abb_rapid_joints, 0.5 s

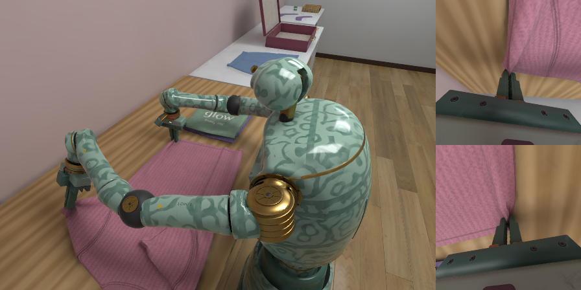R joints 82 29 -57 75 112 -131 -5, 625 -221 14, 0 1 -100, 100 -1 0, 7. L joints 94 17 -61 51 84 -131 -41, 717 287 82, 17 44 -88, -93 36 0, 4. Torso joints 188. Base. Camera 103 625 725, 27 -75 -61, -94 -35 2
T_ROB_R: MoveAbsJ [82.2,28.9,-56.6,75.4,112.0,-131.0,-4.7], vmax, fine, tool0;
T_ROB_R: g_MoveTo 7.0;
T_ROB_L: MoveAbsJ [94.3,17.1,-60.9,51.1,84.4,-131.5,-41.5], vmax, fine, tool0;
T_ROB_L: g_MoveTo 3.6;
Set_torso [187.8];
Set_base [0.0,0.0,0.0];

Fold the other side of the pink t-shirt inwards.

T_ROB_R: MoveAbsJ [81.8,29.3,-56.9,76.0,112.3,-131.1,-4.2], vmax, fine, tool0;
T_ROB_R: g_MoveTo 7.9;
T_ROB_L: MoveAbsJ [94.3,17.0,-60.9,50.9,84.3,-131.5,-41.5], vmax, fine, tool0;
T_ROB_L: g_MoveTo 1.5;
Set_base [0.0,-0.1,0.0];
